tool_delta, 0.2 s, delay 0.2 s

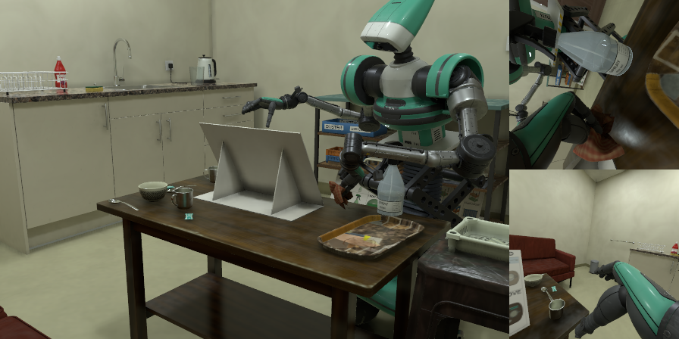R 6 228 1987, -54 69 -48, -84 -51 20, 96, tips 15 -12 123, 21 106 124, 4 106 125, -12 107 122, -28 104 102. L 275 407 1445, -39 85 35, -66 0 -75, 0, tips 2 -55 115, 20 -32 116, 6 -46 63, -10 -43 56, -22 -41 51. Base. Camera 1092, 0 22 98, 100 0 0

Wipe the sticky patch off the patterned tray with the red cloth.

R500500500t500500500i500500500m500500500r500500500 L500504491497500496500t516484493i502509493m500502501r500500500l500500500 B500500500
